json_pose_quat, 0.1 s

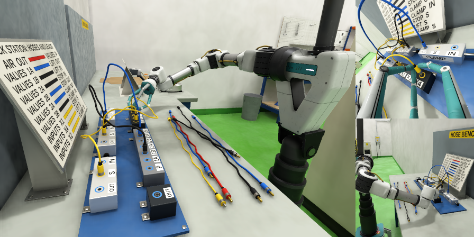R 614 -363 79, 54 74 -41, 14 -56 -82, 7, tips 0 -8 197, 14 8 200, -6 0 197. Base. Camera 682 523 354, -29 -89 -35, -96 29 6
{"arm": {"position": [0.614, -0.363, 0.079], "rotation": [0.465, -0.836, 0.074, -0.282], "gripper": 0.007, "thumb": [0.000, -0.008, 0.197], "index": [0.014, 0.008, 0.200], "middle": [-0.006, 0.000, 0.197]}, "base": [0.000, 0.000, 0.000]}

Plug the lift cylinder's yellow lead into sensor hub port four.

{"arm": {"position": [0.611, -0.367, 0.077], "rotation": [0.446, -0.851, 0.077, -0.267], "gripper": 0.008, "thumb": [0.000, 0.007, 0.191], "index": [-0.012, -0.006, 0.189], "middle": [0.010, -0.005, 0.190]}}
